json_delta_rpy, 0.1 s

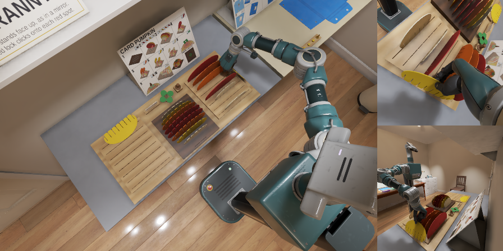R 583 -369 93, 2 -41 -91, -5 91 -41, 0, tips 15 39 124, 24 52 125, 7 52 125, -10 40 62, -21 40 56. Base. Camera 270 230 1082, 20 -19 -96, -65 -76 1

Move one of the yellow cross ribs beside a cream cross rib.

{"arm": {"position": {"x": 0.2, "y": 0.4, "z": 0.5}, "ring": {"ring_x": 0.0, "ring_y": 0.0, "ring_z": -1.7}}}
